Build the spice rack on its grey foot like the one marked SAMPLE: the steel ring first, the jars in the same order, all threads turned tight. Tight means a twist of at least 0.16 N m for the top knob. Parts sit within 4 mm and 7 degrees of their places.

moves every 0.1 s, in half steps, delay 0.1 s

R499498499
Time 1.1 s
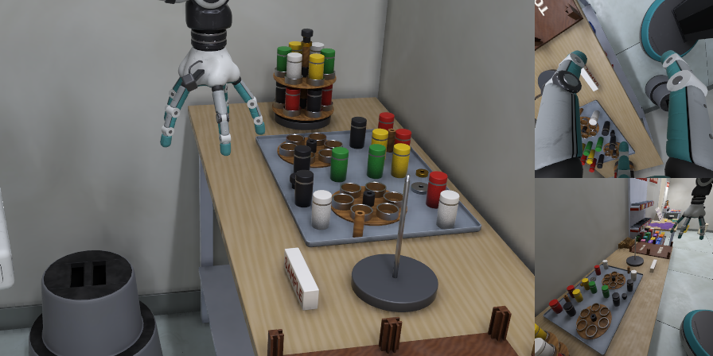C528 R477635556500600500462500593158t500410647i585472647m553573647r447573647l415472647e378565536

R499494499
R499484499e500484500
R497468497e500468500
R497454497e500458500
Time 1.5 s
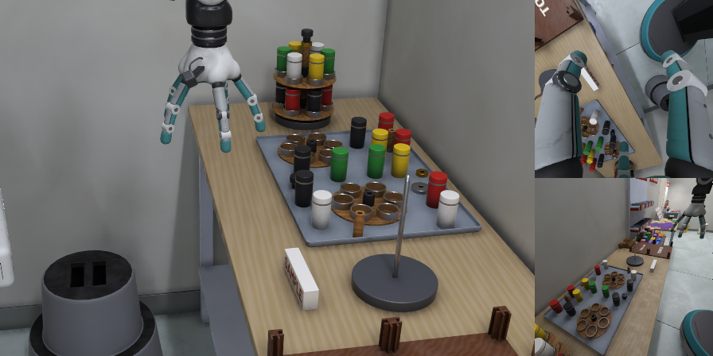C528 R477632556500600500462500593158t500410647i585472647m553573647r447573647l415472647e378564536

R497446497e500458500
R500450497e500458500
R500454497e500458500
R499458499e500458500
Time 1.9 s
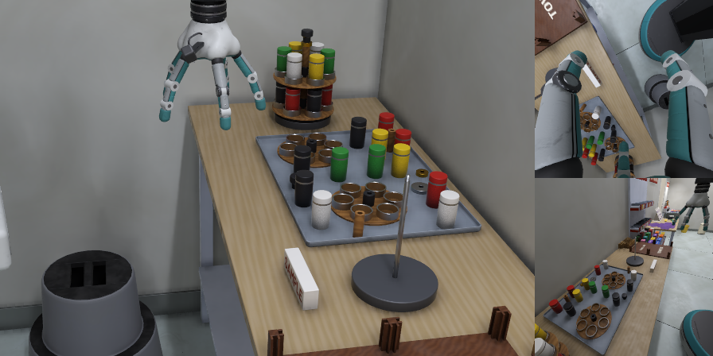C528 R477622556500600500462500593158t500410647i585472647m553573647r447573647l415472647e377555536

R499458499e500458500
R499458499e500458500
R499458499e500458500
R499456499e500458500
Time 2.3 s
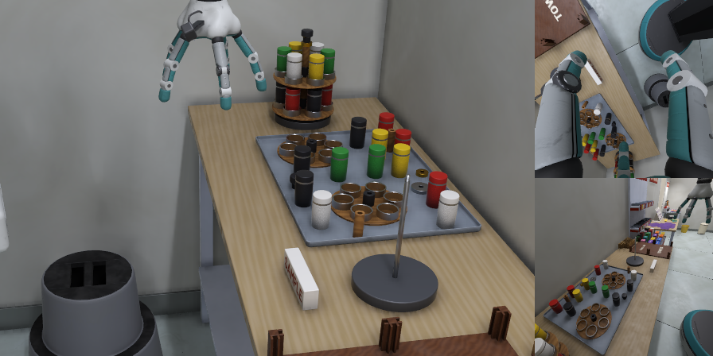C528 R477613556500600500462500593158t500410647i585472647m553573647r447573647l415472647e378546536

R497458497e500458500
R498468496e500458500
R498482496e500470500
hold
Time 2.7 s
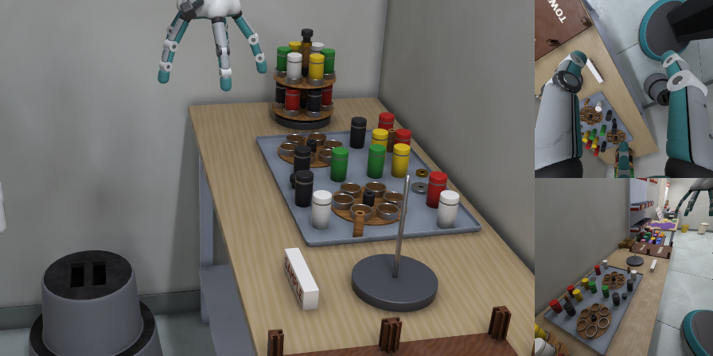C528 R477606556500600500462500593158t500410647i585472647m553573647r447573647l415472647e378537536

R499498499
hold
hold
hold
B502501500
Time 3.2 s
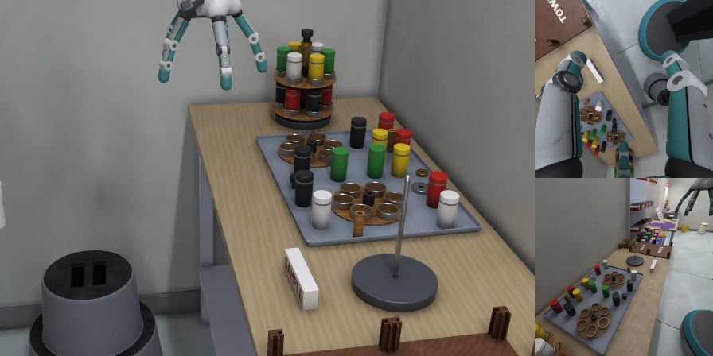C528 R477605556500600500462500593158t500410647i585472647m553573647r447573647l415472647e378536536

B508502500
B517503500
B525505500
B533507500
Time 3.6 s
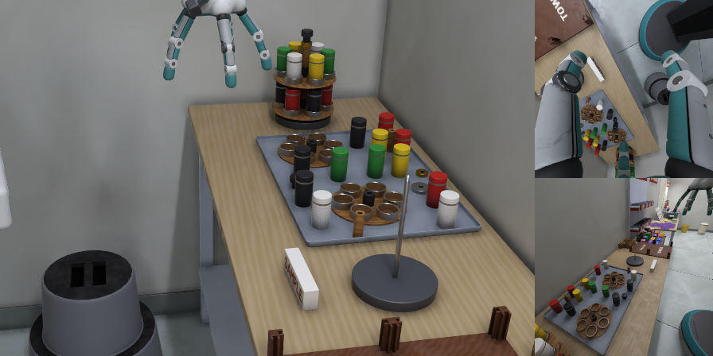C528 R480605558500600500462500593158t500410647i585472647m553573647r447573647l415472647e380536538

B539509500
B544510501
B548511501
B552512500
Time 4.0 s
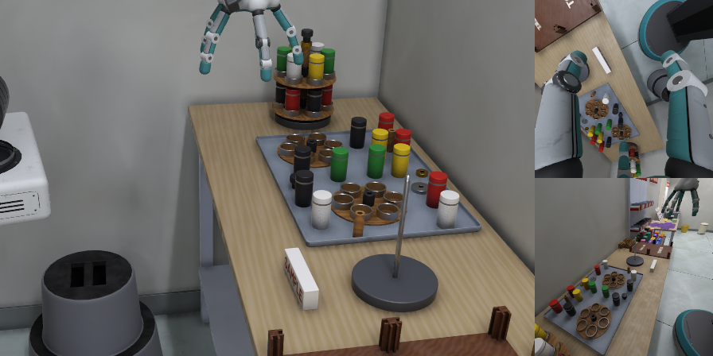C528 R495605568500600500462500593158t500410647i585472647m553573647r447573647l415472647e394536547

B554512500
B554512501
B552512501
B549511500
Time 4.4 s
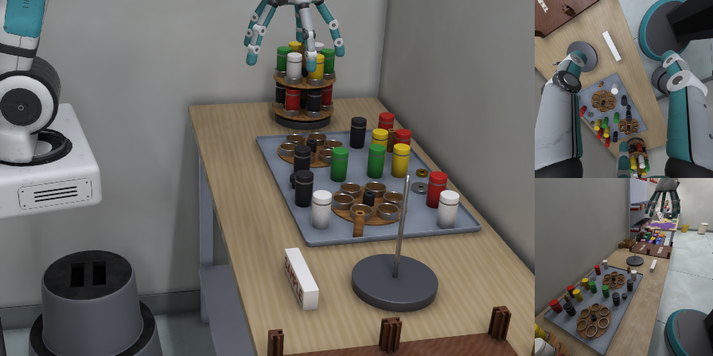C528 R515605582500600500462500592158t500410647i585472647m553573647r447573647l415472647e413536560

B546510500
B541509500
B535508500
B528506500
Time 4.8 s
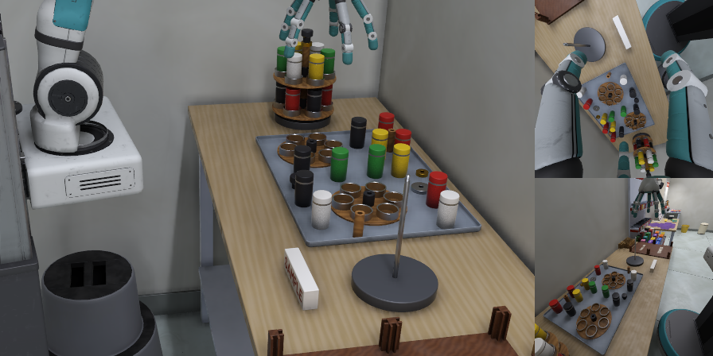C528 R531605593500600500462500592158t500410647i585472647m553573647r447573647l415472647e429536572

B521504500
B512503500
hold
hold
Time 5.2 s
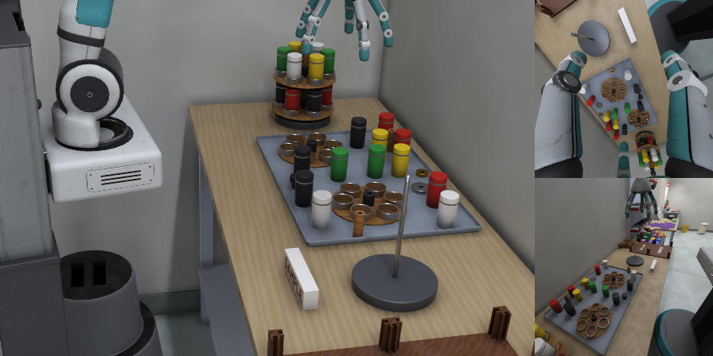C528 R537605598500600500462500592158t500410647i585472647m553573647r447573647l415472647e437536577

hold
hold
hold
hold
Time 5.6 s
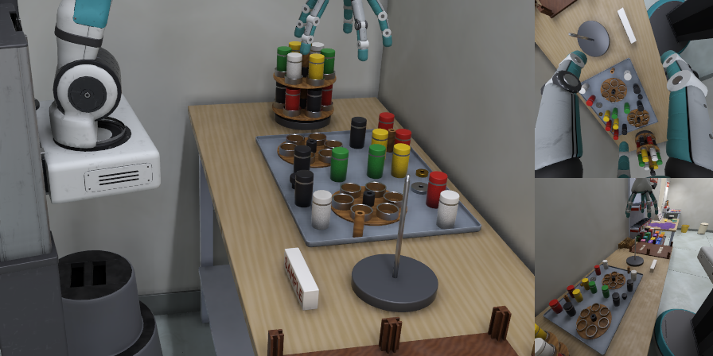C528 R537605597500600500462500592158t500410647i585472647m553573647r447573647l415472647e437536578

hold
hold
R489514509500502500500t500502500i498501500m499498500r501498500l502501500
R481534524500506500500t500505500i495502500m497496500r503496500l505502500
R471556541500510500500
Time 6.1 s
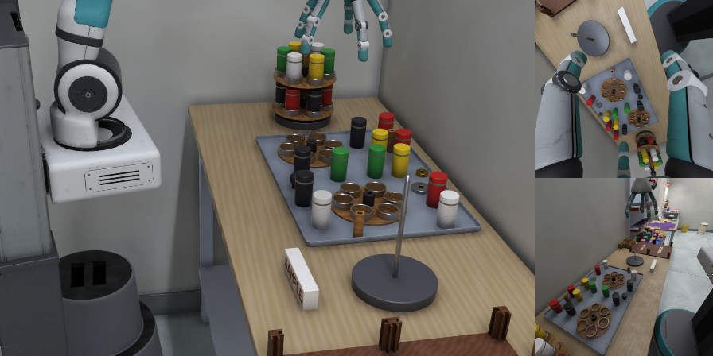C528 R536607598500600500463500593158t500411647i585472647m553572647r447572647l415472647e437536578

R464572551500512500500t500504500i496501500m497497500r503497500l504501500
R459580557500514500500t500503501i495502502m497496502r503496502l505502502
R458582559501514499500t500514503i480506504m487483504r513483504l520506504
R458582559501514499500t500500499i500500499m500500499r500500499l500500499
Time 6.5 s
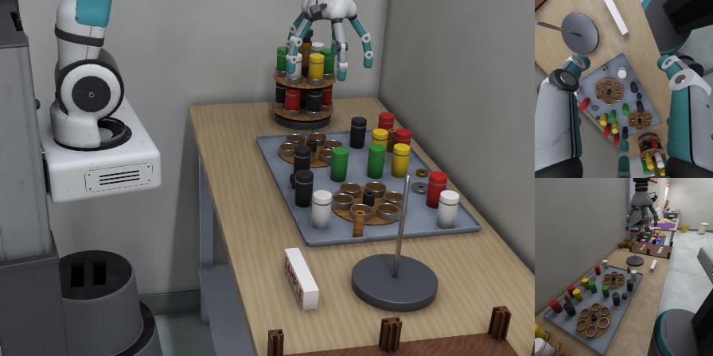C528 R530621609500600499471501596151t500416647i579474647m549568647r451568647l421474647e435535579

R458580559503514500500t500504501i493502501m496494501r504494501l507502501
R458580559501514501500t500493498i510497497m506508497r494508497l490497497
R459582557500514500500
R459582557501514499500
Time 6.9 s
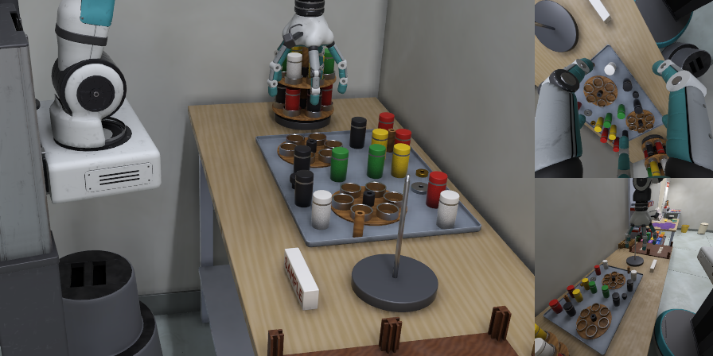C528 R521639622500600500481500598138t500421648i572477649m545562649r455562649l428477649e437536582

R458582559503514500500
R458582559503514500500
R458582559500516500500
R459580557500516500500
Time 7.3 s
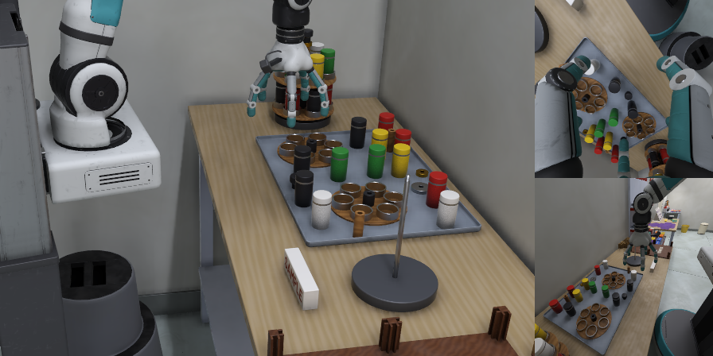C528 R512657636500600500491500600149t500417647i579475647m548567647r452567647l421475647e442538589

R459580557503514500500
R459580557503512500500
R462578554503512500500
R468574544501512499500
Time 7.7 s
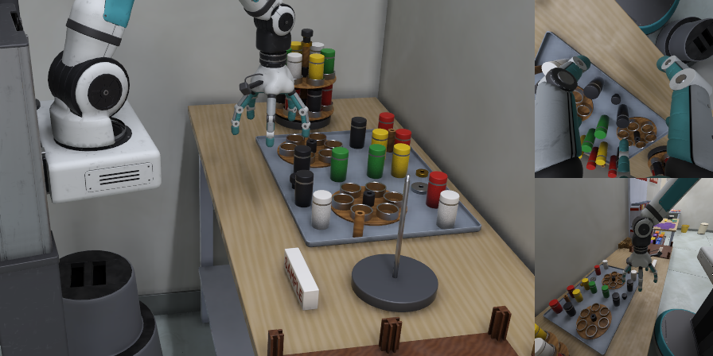C528 R504675649500600499502501600149t500416647i579475647m548567647r452567647l421475647e448542599

R477566531501508499500
R487550515501504501500
R493536505
R499518499
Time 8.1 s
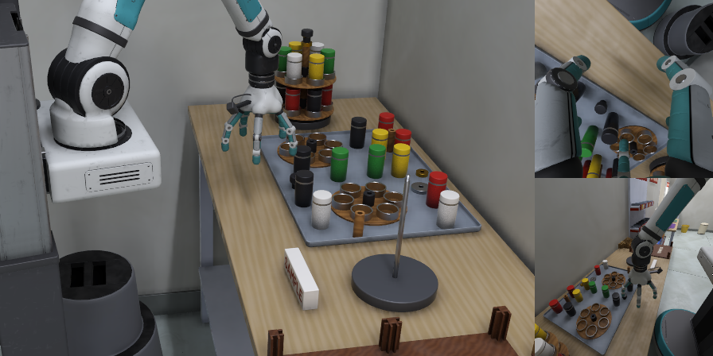C528 R499689656500600500508500600149t500416647i579475647m548567647r452567647l421475647e454548609

hold
hold
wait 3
R498496496
hold
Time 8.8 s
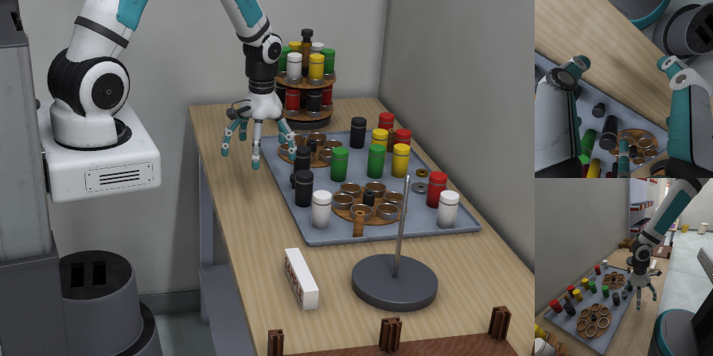C528 R499692657500600500508500600149t500416647i579475647m548567647r452567647l421475647e455549610

hold
hold
R500512497
R500528497
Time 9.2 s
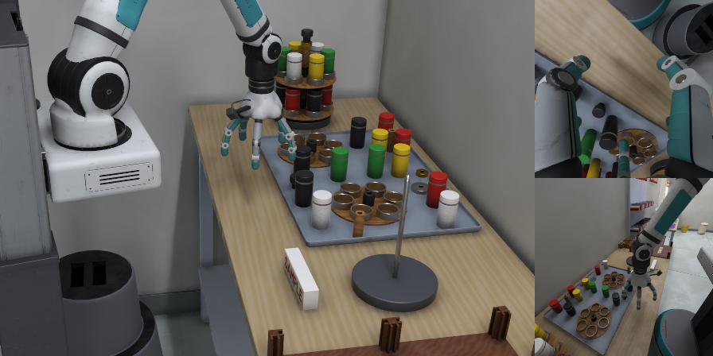C528 R499692656500600500508500600149t500416647i579475647m548567647r452567647l421475647e455550610

R501544496
R501552496
R498560496
R499560499501500499500
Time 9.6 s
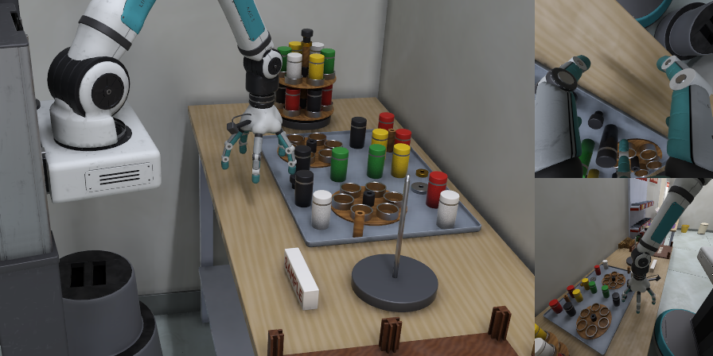C528 R499702656500600500508500600149t500416647i579475647m548567647r452567647l421475647e459553614

R499554499
R498544496
R494530495
R491516495
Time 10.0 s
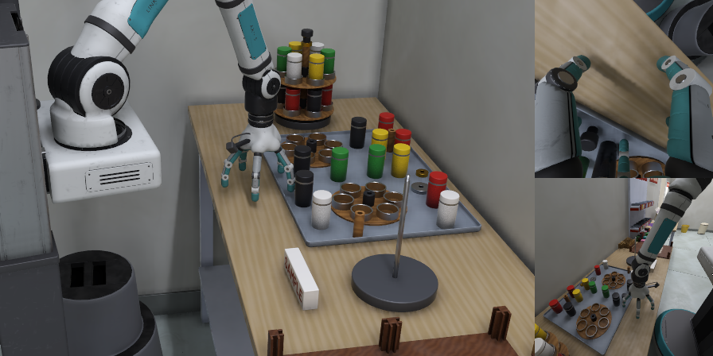C528 R499713656500600500508500600149t500416647i579475647m548567647r452567647l421475647e464560620

R486506495
R481500494
R475498491
R468498490
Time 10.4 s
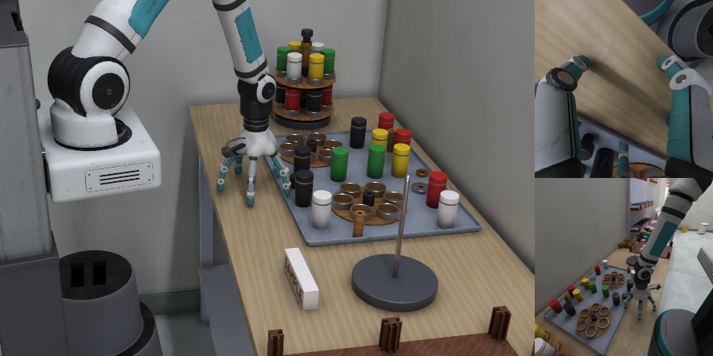C528 R496715655500600500508500600151t500416647i579475647m548567647r449567646l420475646e464561621

R454498485l503499501
R442496483r506498502l506498502
R435496479r507498502l507498502
R434496481r508498502l508498502
